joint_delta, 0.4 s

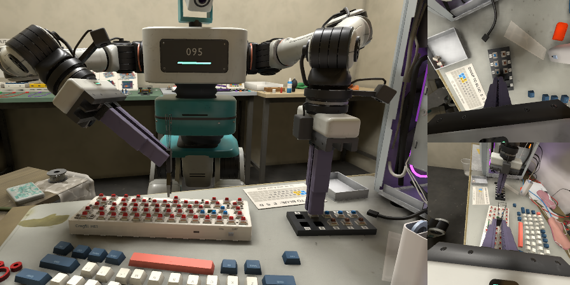R joints 85 36 -81 77 -58 59 -58, 577 -34 120, 10 76 -64, 99 -6 8, 14. L joints 103 28 -115 65 -72 79 124, 586 231 33, 0 0 -100, 100 4 0, 3. Torso joints 205. Base. Camera 1025 47 270, -96 2 -27, 1 100 1

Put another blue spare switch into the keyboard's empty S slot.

R500500500500500500500486 L508501503500503509500497 B500500500
